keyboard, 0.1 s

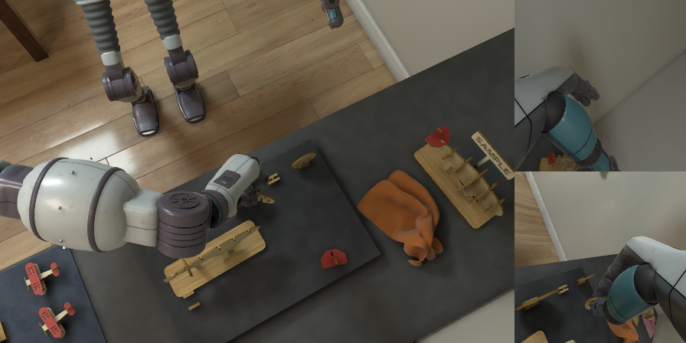R -6 984 252, 34 94 -4, 46 -13 88, 0, tips 21 46 153, 26 64 155, 9 55 79. L 166 627 465, 61 23 -76, -78 0 -63, 119, tips 21 13 152, 30 -130 154, 6 -130 154. Camera 1984, 0 96 29, 100 0 0

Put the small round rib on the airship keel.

R> a3 r1 s6 e4
